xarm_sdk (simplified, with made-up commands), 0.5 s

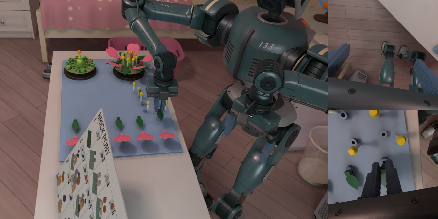R 330 -174 60, -3 -6 -100, -88 48 0, 10. L 409 252 257, 0 0 -100, 0 -100 0, 110. Base. Camera 1037 584 858, -55 -57 -61, -77 63 10
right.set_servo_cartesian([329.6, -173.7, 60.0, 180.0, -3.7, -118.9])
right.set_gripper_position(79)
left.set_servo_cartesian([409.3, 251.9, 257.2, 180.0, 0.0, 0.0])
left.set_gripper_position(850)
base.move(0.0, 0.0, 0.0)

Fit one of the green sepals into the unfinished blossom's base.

right.set_servo_cartesian([349.9, -278.4, 135.4, 180.0, -2.5, -147.4])
right.set_gripper_position(0)
left.set_servo_cartesian([409.3, 251.8, 257.2, 180.0, 0.0, 0.0])
base.move(0.1, 0.0, 0.0)
